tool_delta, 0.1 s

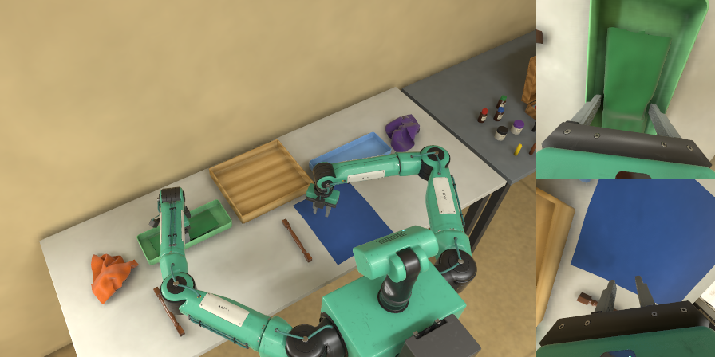R 164 1493 1085, 1 100 0, 93 -1 -37, 35. L -360 1540 1034, 0 100 0, -52 -1 86, 88. Base. Camera 1566, -2 77 64, 100 2 0

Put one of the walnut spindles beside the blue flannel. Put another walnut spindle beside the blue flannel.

R500500500 L500500489 B500500500
